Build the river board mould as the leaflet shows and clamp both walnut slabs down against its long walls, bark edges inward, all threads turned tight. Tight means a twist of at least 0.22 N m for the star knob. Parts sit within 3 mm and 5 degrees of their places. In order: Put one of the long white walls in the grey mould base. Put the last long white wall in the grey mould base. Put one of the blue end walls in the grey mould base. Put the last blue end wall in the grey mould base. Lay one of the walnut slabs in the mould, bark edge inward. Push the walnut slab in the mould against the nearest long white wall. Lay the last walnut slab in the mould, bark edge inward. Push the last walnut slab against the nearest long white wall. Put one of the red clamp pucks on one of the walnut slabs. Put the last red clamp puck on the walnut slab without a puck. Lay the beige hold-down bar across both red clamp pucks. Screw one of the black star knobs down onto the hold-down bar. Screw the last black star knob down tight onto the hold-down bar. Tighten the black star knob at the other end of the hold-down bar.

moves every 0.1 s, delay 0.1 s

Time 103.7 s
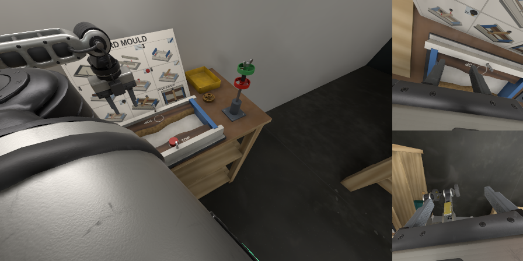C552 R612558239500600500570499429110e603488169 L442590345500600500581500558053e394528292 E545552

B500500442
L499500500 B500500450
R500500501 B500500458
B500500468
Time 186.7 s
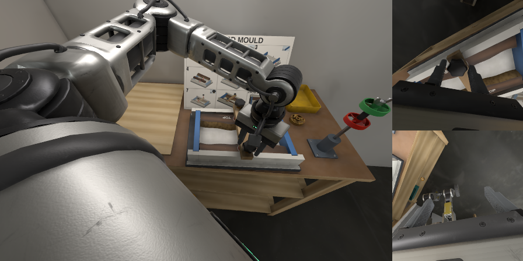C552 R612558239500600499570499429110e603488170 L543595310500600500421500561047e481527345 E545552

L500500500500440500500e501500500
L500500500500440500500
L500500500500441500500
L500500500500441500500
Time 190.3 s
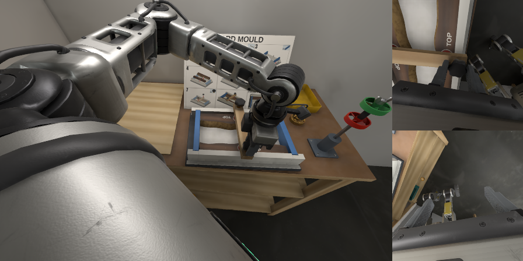C552 R612558240500600499570499429110e603488170 L543595309500600500473500404038e481529345 E545552

L499500501500560500500
L499500502500559500500e500495500
L499500502500559500500
L499500502500560500500
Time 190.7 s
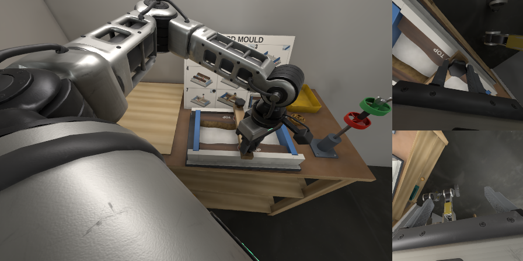C552 R612558240500600499570499429110e603488170 L543595309500600500408500460038e481528345 E545552

L499500502500560500500
L500500502500559500500
L500500502500559500500e499495500
L500500502500559500500
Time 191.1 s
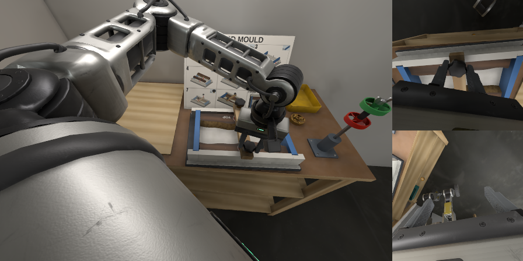C552 R612558240500600499570499429110e603488170 L543595309500600500417500555038e481526345 E545552

L500500502500560500500
L500500502500560500500
L501500501500559500500
L501500501500555500500
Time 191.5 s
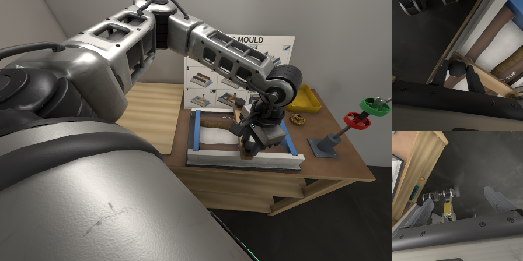C552 R612558240500600499570499429110e603488170 L542595309500600500480500598038e481526345 E545552

L501500501500535500500
L501500501500513500500
hold
hold
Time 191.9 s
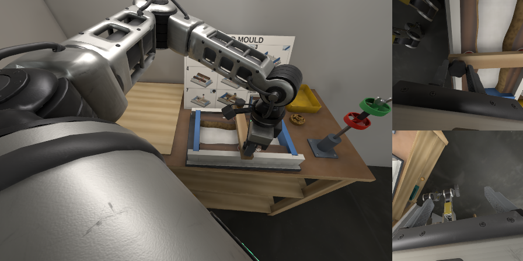C552 R612558240500600499570499429110e604488170 L543596309500600500532500595038e481526345 E545552

L501500500500475500510e500498500
L501500500500450500509
L500500500500441500500
L500500500500441500500
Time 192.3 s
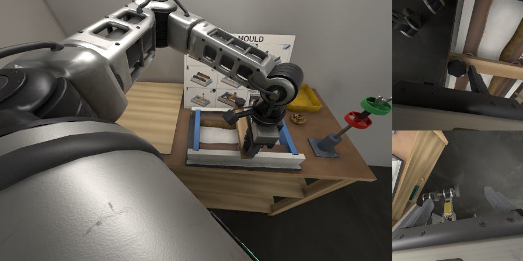C552 R612557240500600499570499429110e603488169 L543595310500600500497500600048e481525345 E545552

L499501500500440500500e500500500
L500500500500440500500
L500500500500441500500
L500500500500441500500
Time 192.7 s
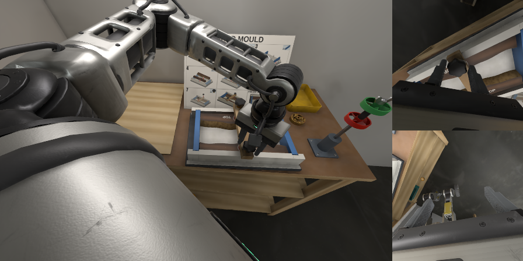C552 R612558240500600499570499429110e603488170 L543595310500600500415500552047e481527345 E545552

L500500501500440500500
L500500500500440500500e498501501
L500500500500441500500
L500500500500441500500
